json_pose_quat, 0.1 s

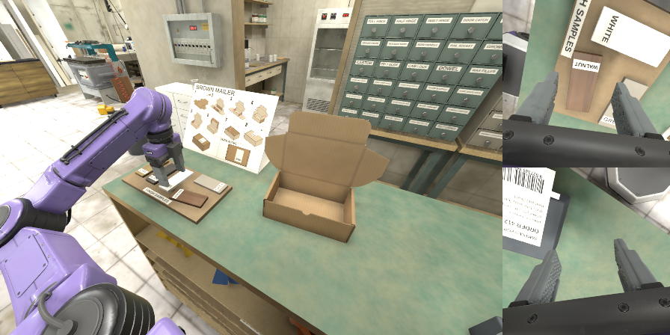R 371 -201 147, 0 0 -100, -70 71 0, 66. L 359 509 105, 0 0 -100, 97 26 0, 66. Base. Head 35 36. Camera 122 51 467, 66 46 -59, 57 -82 0
{"right": {"position": [0.371, -0.201, 0.147], "rotation": [0.000, -0.381, 0.924, -0.001], "gripper": 0.066}, "left": {"position": [0.359, 0.509, 0.105], "rotation": [0.001, 0.610, 0.793, 0.001], "gripper": 0.066}, "base": [0.000, 0.000, 0.000], "head": [0.608, 0.631]}

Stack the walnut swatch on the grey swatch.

{"left": {"position": [0.364, 0.486, 0.070], "rotation": [0.001, 0.610, 0.792, 0.001]}}
